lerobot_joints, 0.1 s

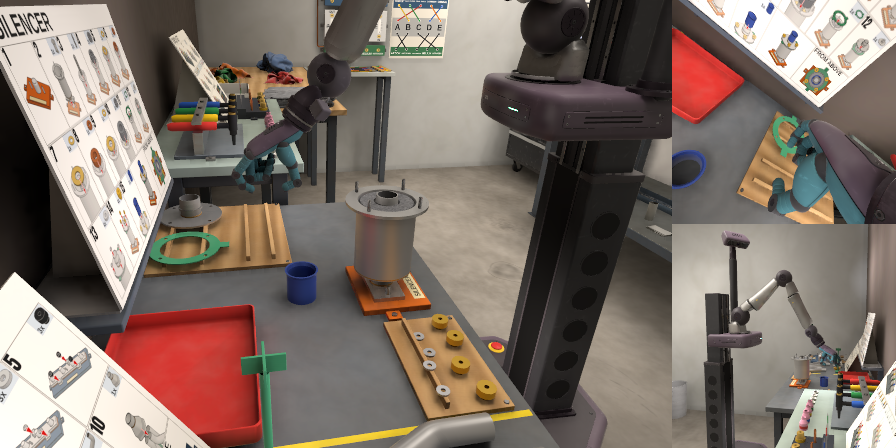R joints -6 51 1 102 26 -10 -21, 603 71 148, -1 0 -100, 100 2 -1, 31, tips 16 15 108, 16 79 109, 6 43 74, -10 40 66, -22 39 60. Torso joints 780. Base. Camera 601 894 469, -14 -90 -42, -99 14 2
{"j1.pos": -6.3, "j2.pos": 51.0, "j3.pos": 1.1, "j4.pos": 101.7, "j5.pos": 25.6, "j6.pos": -10.2, "j7.pos": -20.9, "grip.pos": 32, "thumb_x.pos": 15.9, "thumb_y.pos": 15.2, "thumb_z.pos": 108.1, "index_x.pos": 16.0, "index_y.pos": 79.1, "index_z.pos": 108.7, "middle_x.pos": 6.2, "middle_y.pos": 43.5, "middle_z.pos": 74.2, "ring_x.pos": -10.0, "ring_y.pos": 40.1, "ring_z.pos": 66.1, "little_x.pos": -21.6, "little_y.pos": 39.2, "little_z.pos": 59.6, "t1.pos": 780.4, "forward.pos": 0.0, "left.pos": 0.0, "turn_left.pos": 0.0}

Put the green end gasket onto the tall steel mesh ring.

{"j1.pos": 0.3, "j2.pos": 61.5, "j3.pos": 4.2, "j4.pos": 89.7, "j5.pos": 20.3, "j6.pos": -8.8, "j7.pos": -22.2, "grip.pos": 32, "thumb_x.pos": 16.0, "thumb_y.pos": 15.1, "thumb_z.pos": 108.0, "index_x.pos": 16.1, "index_y.pos": 79.2, "index_z.pos": 108.6, "middle_x.pos": 6.2, "middle_y.pos": 42.8, "middle_z.pos": 74.0, "ring_x.pos": -10.0, "ring_y.pos": 39.8, "ring_z.pos": 66.4, "little_x.pos": -21.0, "little_y.pos": 39.1, "little_z.pos": 59.4, "t1.pos": 780.4, "forward.pos": 0.0, "left.pos": 0.1, "turn_left.pos": 0.0}
